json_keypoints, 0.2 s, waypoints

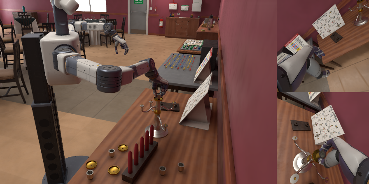R 572 -208 260, 0 0 -100, 93 38 0, 21, tips 13 28 124, 24 65 125, 6 64 125, -10 41 63, -21 39 57. L 429 399 373, 0 0 -100, -91 42 0, 55, tips 15 -12 125, 24 -82 125, 6 -82 126, -10 -40 66, -21 -39 59. Base. Camera 223 -1291 769, 19 90 -40, 98 -20 2
{"right": {"points": [572.3, -207.9, 380.5, 553.1, -215.7, 260.5, 591.3, -200.2, 260.4], "thumb": [13.0, 28.4, 124.1], "index": [23.8, 64.9, 125.1], "middle": [5.6, 64.4, 125.0], "ring": [-9.9, 40.6, 63.2], "little": [-21.0, 39.4, 57.4]}, "left": {"points": [428.8, 399.2, 493.2, 394.8, 415.4, 373.2, 462.9, 383.5, 373.2], "thumb": [14.7, -12.1, 124.7], "index": [24.1, -82.2, 125.4], "middle": [6.4, -82.4, 125.6], "ring": [-10.2, -40.4, 66.0], "little": [-21.2, -39.4, 59.2]}, "base": [0.0, 0.0, 0.000]}

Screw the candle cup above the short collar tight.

{"right": {"points": [573.1, -207.8, 380.0, 560.5, -203.7, 260.0, 585.6, -211.3, 260.0], "thumb": [20.0, 60.6, 111.9], "index": [21.8, 49.0, 119.1], "middle": [5.2, 47.6, 117.2], "ring": [-9.8, 40.6, 58.4], "little": [-20.7, 39.4, 53.6]}, "left": {"points": [429.2, 399.5, 493.1, 394.9, 415.7, 373.1, 463.6, 383.5, 373.1], "thumb": [14.6, -12.1, 124.8], "ring": [-10.3, -40.3, 66.0], "little": [-21.6, -39.4, 58.5]}, "base": [0.0, 0.0, 0.001]}
